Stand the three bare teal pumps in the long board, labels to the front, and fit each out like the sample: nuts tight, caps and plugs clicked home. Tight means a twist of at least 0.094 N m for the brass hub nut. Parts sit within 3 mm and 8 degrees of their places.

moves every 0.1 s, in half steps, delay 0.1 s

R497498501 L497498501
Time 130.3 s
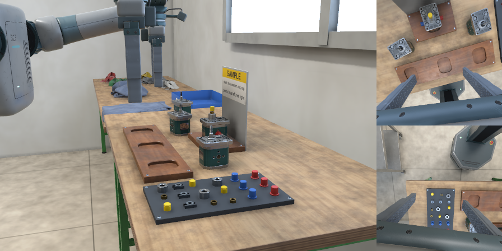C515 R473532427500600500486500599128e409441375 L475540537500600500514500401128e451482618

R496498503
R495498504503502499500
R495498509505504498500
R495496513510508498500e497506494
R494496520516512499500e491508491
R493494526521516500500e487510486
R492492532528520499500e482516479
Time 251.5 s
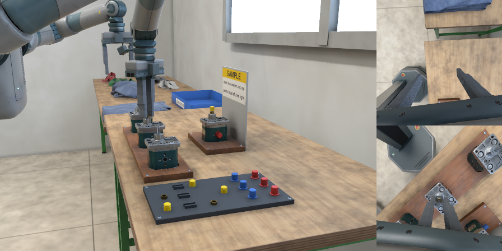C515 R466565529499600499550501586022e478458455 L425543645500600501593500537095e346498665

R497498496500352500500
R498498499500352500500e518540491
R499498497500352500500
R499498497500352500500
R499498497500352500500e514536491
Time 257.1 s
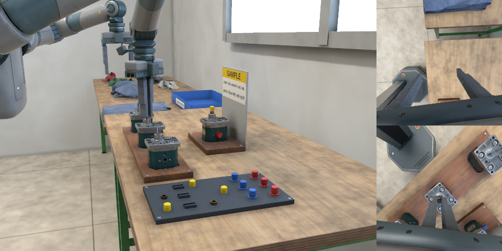C515 R466565529500600500565500576012e479458455 L425543645500600501593500537095e346497665

hold
hold
hold
hold
R498500499500456500510
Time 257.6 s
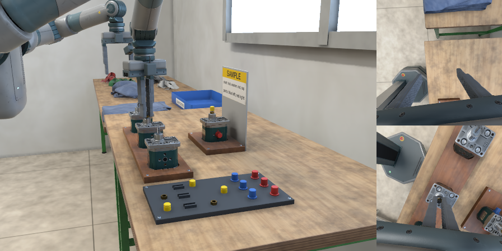C515 R466565529500600500583500556012e477456456 L425543645500600501593500537095e346497665

R498500499500410500500e516532491
R499498497500372500500
R500498496502358501500e519540485
R498498495502354501500
R497498496500352500500
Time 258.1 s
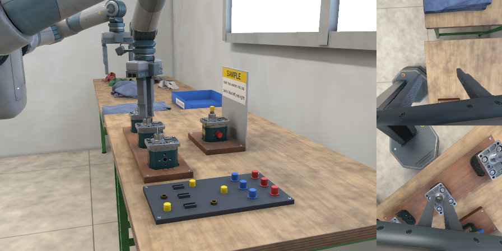C515 R466565529500600499541501591022e480461454 L425543645500600501593500537095e346498665

R498498499500352500500
R498498499500352500500e515538492
R499498497500352500500
R499498497501352498500
R497498496501352498500e512532495
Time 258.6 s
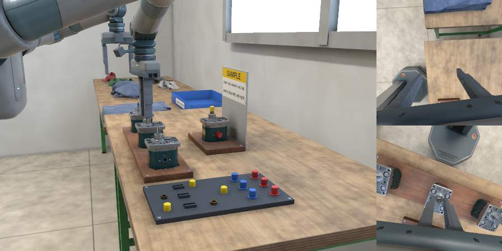C515 R466565529500600499445500584022e483468451 L425543645500600501593500537095e346498665

R499500497501352498500
R499500497500352500500
R499500497500352500500e509530496
R501498498500352500500
R499498497500352500500
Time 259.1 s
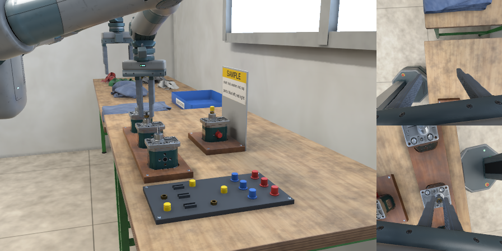C515 R466565529500600500400500498022e486475449 L425543645500600501593500537095e345497665

R498498499500350500500e507526499
R496498498500350500500
R499498497501350498500
R499498497503352499500e505524494
R499500497500352500500
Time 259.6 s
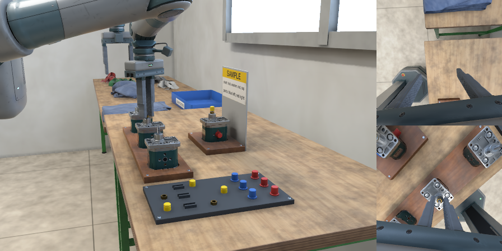C515 R466565529500600500448500414022e487479449 L425543645500600501593500537095e345497665

R497498496500352500500
R496498498500352500500e505522498
R497498496500352500500
R499500497502352501500
R499500497502360501500e504518497
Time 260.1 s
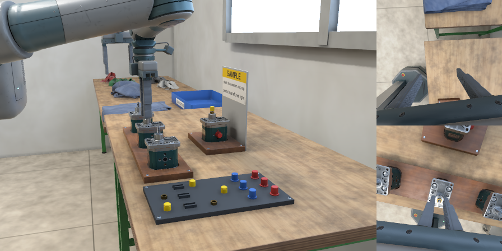C515 R466565529500600500545500410022e488484448 L425543645500600501593500537095e346497665

R499500497502396501500
hold
R498498499501474498500
hold
hold
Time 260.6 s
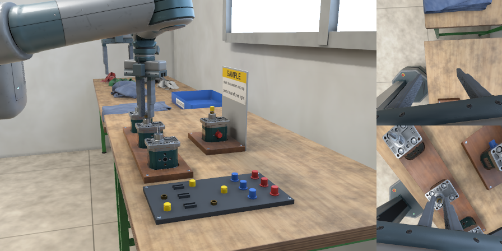C515 R466566529499600500590501456022e488486447 L425543645500600501593500537095e345497665

R497498496500500500500
R497498496500508500478
R497498496500546500500
R499498497500588500500
R499498497500622500500
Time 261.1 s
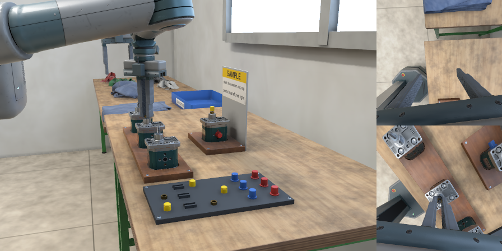C515 R466565529500600500588500452012e488486447 L425543645500600501593500537095e345497665

R499498497500640500500e496484507
R499498497500646500500
R499498497500648500500e495476506
R499498497500648500500
R499498497500648500500
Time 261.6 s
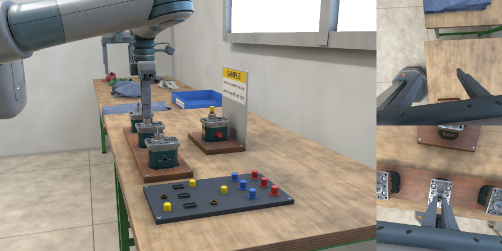C515 R466565529500600500517500401012e488483448 L425543645500600501593500537095e345497665

R499498497500648500500e495478506
R499498497500648500500
R499498497500650500500e493474510
R499498497500650500500
R499498497500650500500e493474510
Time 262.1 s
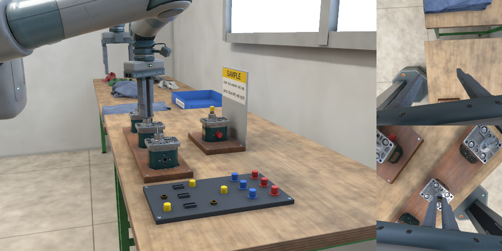C515 R466566529500600500426500433012e486478449 L425543645500600501593500537095e346498665

R499498497500648500500
R499498497500648500500e492472511
R499498497500648500500
R499498497500648500500e490470511
R499498497500648500500
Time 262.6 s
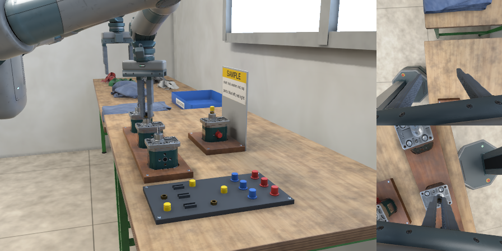C515 R466566529500600500404500527012e485473450 L425543645500600501593500537095e346497665

R499498497500648500500e487468511
R499498497500650500500
R499498497500648500500
R499498497500648500500e486466513
R499498497500648500500
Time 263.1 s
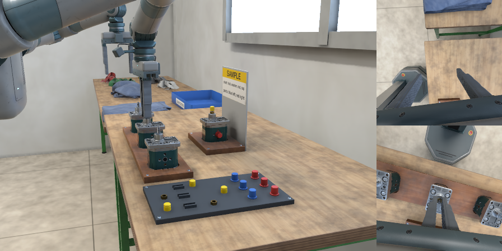C515 R466566529500600499481501598012e482465452 L425543645500600501593500537095e346498665

R499498497500650500500
R499498497500650500500e479460518
R499498497500642500500
R499498497500604500500
hold
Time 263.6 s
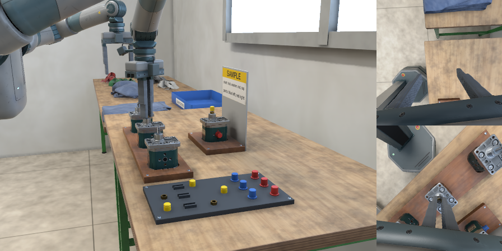C515 R466566529499600500565501576012e479459454 L425543645500600501593500537095e346498665

hold
hold
hold
hold
R499498497501456498510
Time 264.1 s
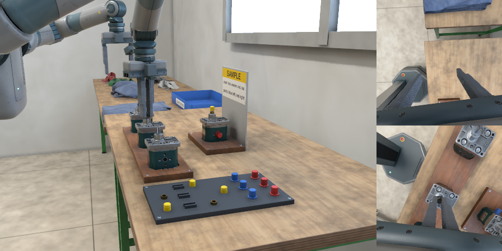C515 R466566529499600500583501556012e478457455 L425543645500600501593500537095e346498665

R499498497501412498500
R497500496500374500500e519538490
R499500497500358500500
R497500496500354500500
R498498499500352500500e518540491
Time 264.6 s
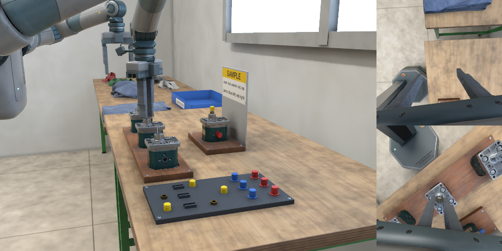C515 R466566529500600500541500591022e480461453 L425543645500600501593500537095e346498665

R499498497500352500500
R499498497500352500500
R499498497501352498500e514534491
R497500496501352498500
R498498499501352498500
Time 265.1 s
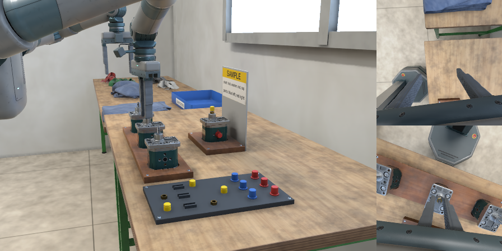C515 R466566529500600499445500584022e484469451 L425543645500600501593500537095e346498665

R499498497500352500500e511534497
R498498499500352500500
R499498497500352500500e507526499
R499500497500352500500
R499498497500352500500
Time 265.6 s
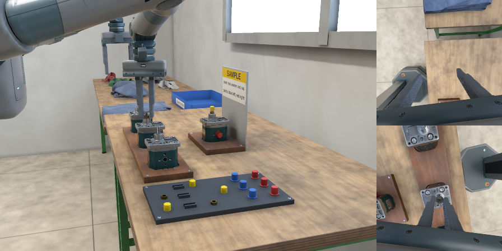C515 R466566529500600500400500499022e486475449 L425543645500600501593500537095e345497665

R498498499500352500500e507524495
R497500496501350498500
R499498497501350498500
R497498496501350498500e505524498
R499498497500352500500
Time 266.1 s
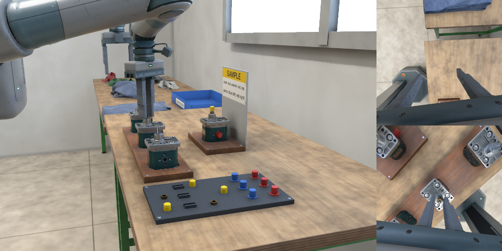C515 R466566529500600500448500415022e487480448 L425543645500600501593500537095e345498665

R498498499500352500500
R498500499500352500500e505522498
R499500497500352500500
R499498497502352501500
R497498496500360500500e504516497
